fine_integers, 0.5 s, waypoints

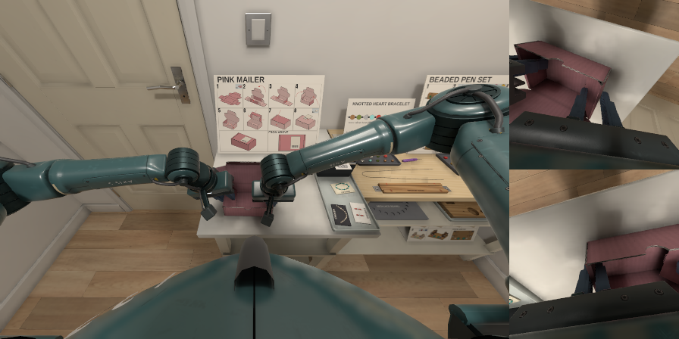R 408 -53 17, 26 -3 -97, 1 100 -3, 7. L 413 85 41, 27 -29 -92, 1 96 -29, 25. Base. Head 0 46. Camera 109 0 477, 70 0 -72, 0 -100 0
40835,-5266,1651,74,28782,-483,654,41333,8495,4088,-421,28319,-4296,2467,0,0,0,-15,8020

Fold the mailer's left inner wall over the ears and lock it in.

40759,-5341,1108,-20,28868,-629,589,41281,8461,2649,252,28609,531,1433,2,3,2,-8,8018
